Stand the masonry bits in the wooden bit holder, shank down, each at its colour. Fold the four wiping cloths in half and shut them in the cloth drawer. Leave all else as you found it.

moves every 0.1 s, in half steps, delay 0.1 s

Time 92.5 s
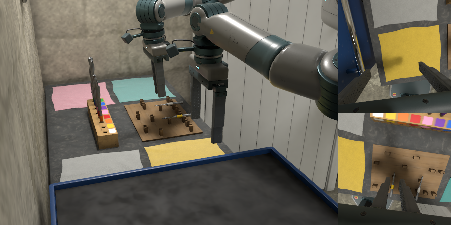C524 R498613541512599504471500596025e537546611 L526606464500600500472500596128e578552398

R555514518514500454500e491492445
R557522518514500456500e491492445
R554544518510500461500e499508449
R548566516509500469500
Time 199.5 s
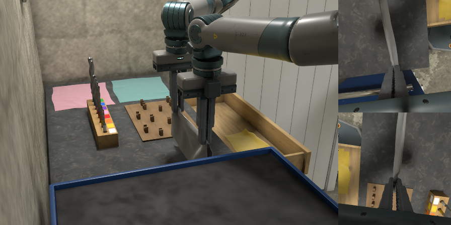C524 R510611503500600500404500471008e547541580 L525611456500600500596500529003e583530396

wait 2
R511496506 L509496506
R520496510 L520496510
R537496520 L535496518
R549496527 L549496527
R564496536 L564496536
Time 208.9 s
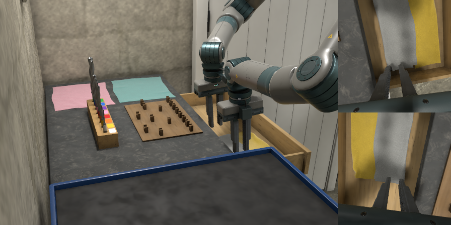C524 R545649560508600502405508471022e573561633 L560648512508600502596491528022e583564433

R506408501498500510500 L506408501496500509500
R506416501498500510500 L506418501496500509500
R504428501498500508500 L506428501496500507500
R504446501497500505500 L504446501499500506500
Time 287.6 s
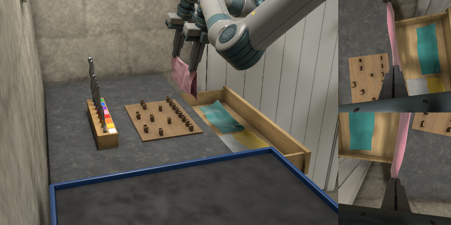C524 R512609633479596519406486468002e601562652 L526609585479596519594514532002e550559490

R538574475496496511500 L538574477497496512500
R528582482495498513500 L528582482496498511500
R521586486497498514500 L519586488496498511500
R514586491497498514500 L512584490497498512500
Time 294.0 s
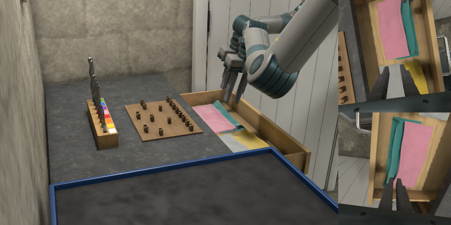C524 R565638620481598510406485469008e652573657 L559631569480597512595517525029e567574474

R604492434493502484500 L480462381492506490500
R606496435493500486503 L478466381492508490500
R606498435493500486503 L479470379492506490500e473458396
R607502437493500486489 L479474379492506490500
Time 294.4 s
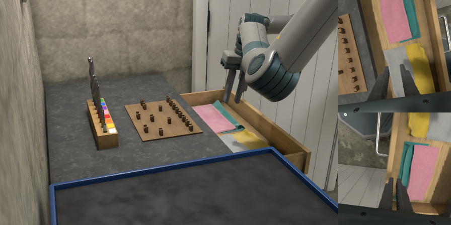C524 R579637611487599507405490470011e657575655 L557625553484598509597513521029e564570462

R606506437493502486500 L477476378494506491500
R604512436493502486500 L477476378494506491500
R599522437493500486500 L477478378494506491500
R593536438494500489500e552508466 L477480378494506491500
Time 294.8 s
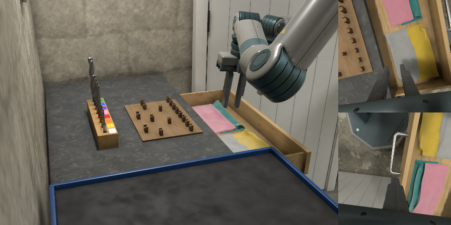C524 R596638602494600503404496471000e666576652 L553621534490599506598509517029e561563445

R572562448496500491500e544510464 L477482378494506491500
R550582459e535512462 L476482382494504491500
R527592471 L479484389494504491500
R512590482 L480486402495504493500
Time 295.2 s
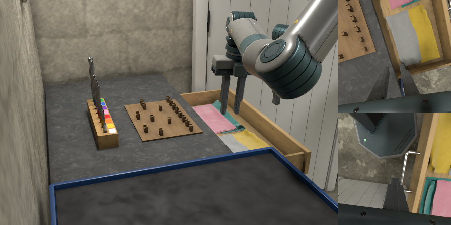C524 R608646593500600500404500471000e673577647 L549619514495600503599504514029e562554428

R503578488 L483488417495504493500
R499564494 L488490432
R497546497 L492492449
R498530498 L495494464498500498500
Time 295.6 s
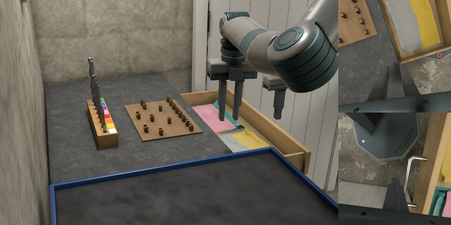C524 R609660590501600500404501471000e674579643 L546617500499600501599501512029e564546417

R500516500
hold
hold
R502500500
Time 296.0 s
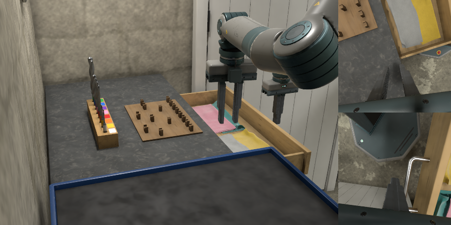C524 R609664590500600500404500471000e674579642 L545616496500600501599500512029e565543413

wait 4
R502500500 L502498502
hold
hold
hold
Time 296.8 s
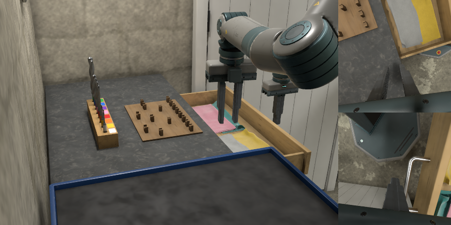C524 R609664590500600500404500471000e674579642 L545616496500600501599500512029e565543413

R496500499
R490500498
R478500495
R471500492500500502500
R460498487499500504500
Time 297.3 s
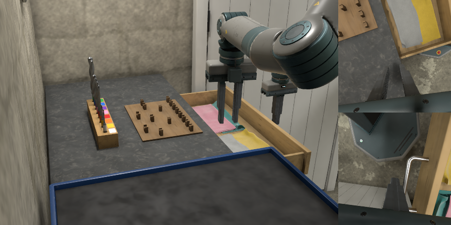C524 R608664590500600500404500471000e672580642 L545616496500600501599500512029e565543413

R450500485499500506500
R442500484498500508500
R437500480498500510500
R435500480496500509500
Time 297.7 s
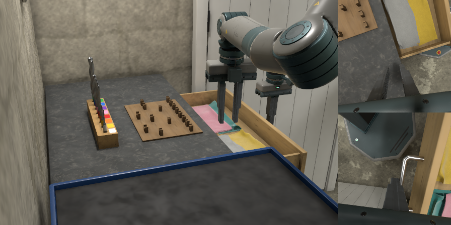C524 R601664588498600500404498471000e668582639 L545616496500600501599500512029e565543413

R435500480496500511500
R435500480496500511500e470514477
R435500480497500514500
R437500480497500514500
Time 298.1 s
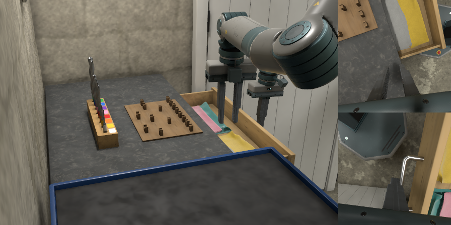C524 R590664585493600498405493471000e662584636 L545616496500600501599500512029e565543413

R435500480497500514500
R435500480495500515500
R434500482495500515500
R434500482494500517500
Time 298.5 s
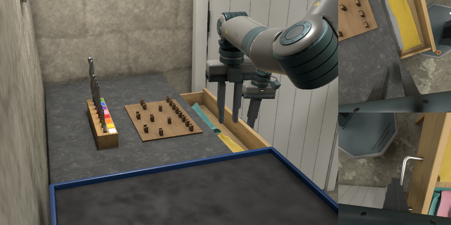C524 R580665581486599496405485471000e658586633 L545616496500600501599500512029e565544413

R434500482494500517500
R434500482494500517500
R435500480494500517500
R435500480496500518500
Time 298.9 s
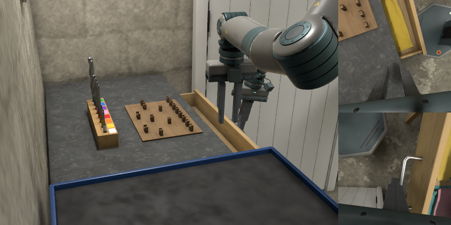C524 R569665578477597493407476472000e654587631 L545616496500600501599500512029e565544413

R435500480496500518500
R435500480495500515500
R435498480495500515500
R435498480495500515500
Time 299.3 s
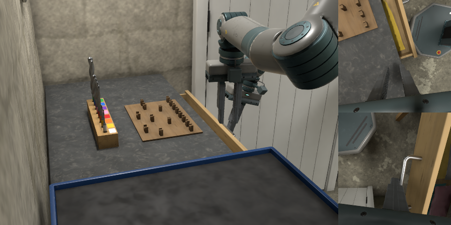C524 R557665575468594490410466473000e648588628 L545616496500600501599500512029e565544413

R434498482494500517500
R436498482494500517500e477506475
R440498483497500516500e477506475
R446498484497500514500
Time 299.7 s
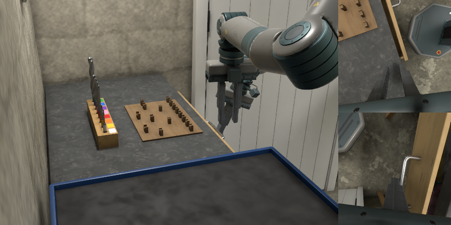C524 R548666572461591488413459473000e645588625 L545616496500600501599500512029e565544413

R454498486497500512500
R462498488496500509500
R469498491496500507500
R477498493497502505500
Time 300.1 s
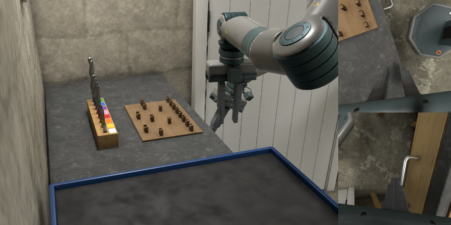C524 R540666570455588487416453474000e642589622 L545616496500600501599500512029e565544413

R484498497
R492498498499500504500
hold
hold
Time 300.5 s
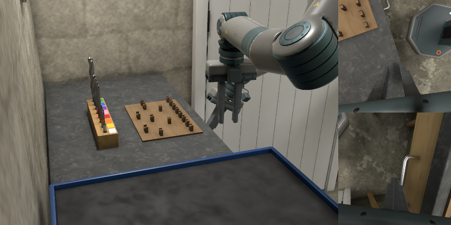C524 R537666569453587486416451475000e640589621 L545616496500600501599500512029e565544413

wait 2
R498498500
R496498499
R492498498
R492498498
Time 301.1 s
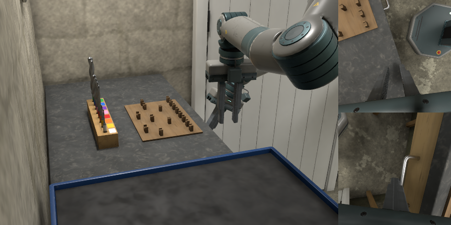C524 R536666568452587486417450475000e640589621 L545616496500600501599500512029e565544413

R490498498500502502500
R490498498
R490498498
R490498498500500502500
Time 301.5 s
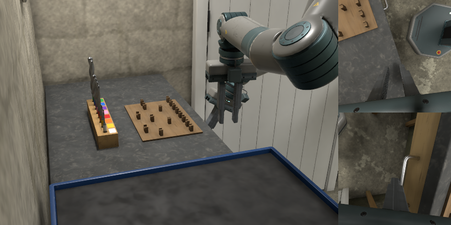C524 R535666568452587486417450475000e639589620 L545616496500600501599500512029e565544413

R490498498
R490498498499500504500
R490498498
R490498498
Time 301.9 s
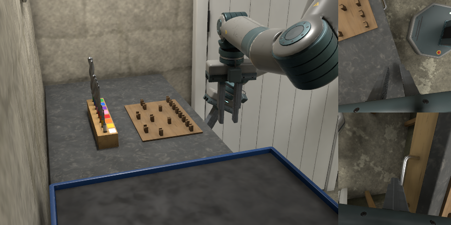C524 R533666567451586486418449475000e638589619 L545616496500600501599500512029e565544413

R490498498
R490498498500500502500
R490498498
R492498498
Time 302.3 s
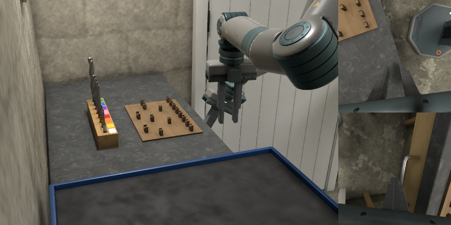C524 R532666567451586486418448475000e636589619 L545616496500600501599500512029e565544413

R492498498
R490498498
hold
R500498500500500500500
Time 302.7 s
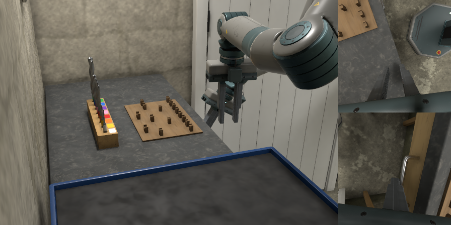C524 R531666567451586485418448475000e636589619 L545616496500600501599500512029e565544413

R500498500500500502500
hold
hold
R500498500
